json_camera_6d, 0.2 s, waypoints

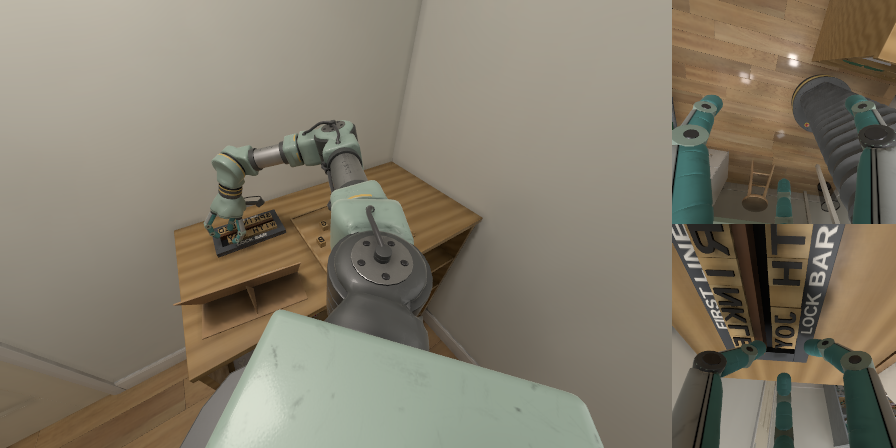R -344 30 707, -33 77 55, 5 60 -80, 46, tips 0 -32 148, 30 17 148, -22 13 146. L -428 323 126, 0 73 68, 27 -66 70, 142, tips 0 82 147, 71 -41 147, -71 -41 147. Base. Head -74 43. Camera 1412, 0 -73 -68
{"right": {"position": [-0.344, 0.030, 0.707], "rotation": [0.943, 0.239, 0.232, 0.046, 0.596, -0.801], "gripper": 0.046, "thumb": [0.000, -0.032, 0.148], "index": [0.030, 0.017, 0.148], "middle": [-0.022, 0.013, 0.146]}, "left": {"position": [-0.428, 0.323, 0.126], "rotation": [-0.962, -0.189, 0.199, 0.275, -0.656, 0.703], "gripper": 0.142, "thumb": [0.000, 0.082, 0.147], "index": [0.071, -0.041, 0.147], "middle": [-0.071, -0.041, 0.147]}, "base": [0.000, 0.000, 0.000], "head": [-1.292, 0.751]}

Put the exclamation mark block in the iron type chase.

{"right": {"position": [-0.315, 0.026, 0.693], "rotation": [0.946, 0.222, 0.238, 0.062, 0.594, -0.802], "gripper": 0.039, "thumb": [0.000, -0.028, 0.146], "index": [0.026, 0.015, 0.147], "middle": [-0.023, 0.014, 0.147]}, "left": {"position": [-0.427, 0.323, 0.125], "rotation": [-0.962, -0.190, 0.198, 0.274, -0.657, 0.702], "gripper": 0.142, "thumb": [0.000, 0.082, 0.147], "index": [0.071, -0.041, 0.147], "middle": [-0.071, -0.041, 0.147]}, "base": [0.000, 0.000, 0.000], "head": [-1.292, 0.751]}
